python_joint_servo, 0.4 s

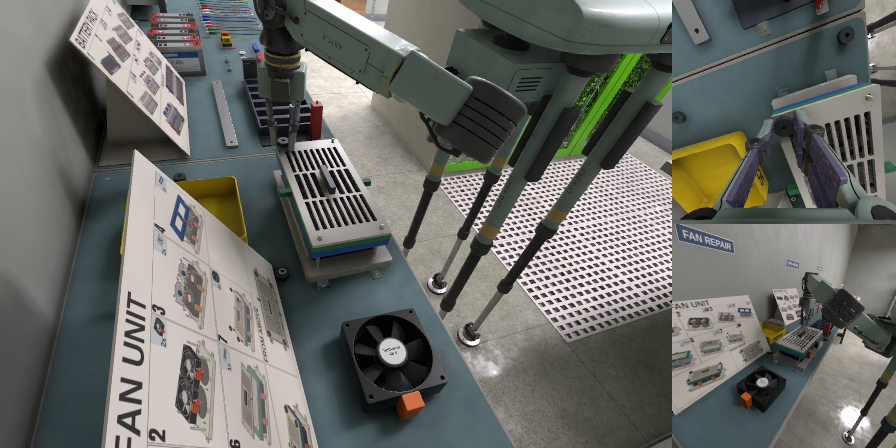R joints -60 115 69 110 60 99 52, 631 -15 116, 0 1 -100, -95 32 0, 23. Torso joints 565. Base. Camera 768 624 513, -29 -65 -70, -94 31 9
arm.servo_j([-1.051, 2.005, 1.206, 1.925, 1.039, 1.735, 0.900])
arm.gripper.move(0.023)
torso.move(0.565)
base.move(0.000, 0.000, 0.000)

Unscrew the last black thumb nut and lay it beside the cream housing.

arm.servo_j([-1.048, 2.004, 1.210, 1.923, 1.037, 1.729, -0.098])
arm.gripper.move(0.018)
torso.move(0.566)
